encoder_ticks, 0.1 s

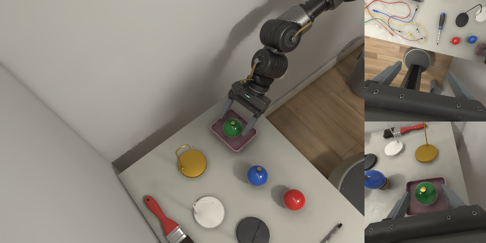R joints -17 60 3 97 -35 -15 61, 464 -547 58, 66 12 -74, 17 -98 0, 76. L joints 148 -12 -122 107 -29 42 -144, 383 -59 414, 0 0 -100, 0 -100 0, 110. Torso joints 824. Camera 740 -261 937, -16 -40 -90, -80 59 -12
1859,2731,2083,3151,1649,1877,2743,76,3730,1913,663,3261,1716,2528,410,110,824

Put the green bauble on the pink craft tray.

1752,2783,2185,3234,1632,1879,2818,110,3730,1913,663,3262,1716,2528,410,110,824
